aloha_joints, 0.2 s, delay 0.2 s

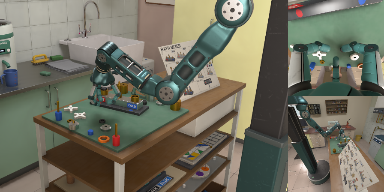R joints -24 26 95 -27 -90 -143, 538 145 72, 1 0 -100, -93 36 -1, 34, tips 0 -25 137, 22 12 137, -22 13 137. Torso joints 732. Base. Camera -417 900 568, 65 -68 -35, -71 -70 4
[-0.414, 0.462, 1.656, -0.475, -1.571, -2.498, 0.23, 0.000, -0.025, 0.137, 0.022, 0.012, 0.137, -0.022, 0.013, 0.137, 0.732, 0.000, 0.000, 0.000]

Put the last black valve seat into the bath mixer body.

[-0.512, 0.385, 1.654, -0.524, -1.560, -2.370, 0.23, 0.000, -0.025, 0.136, 0.022, 0.012, 0.136, -0.022, 0.012, 0.136, 0.732, 0.000, 0.000, 0.000]
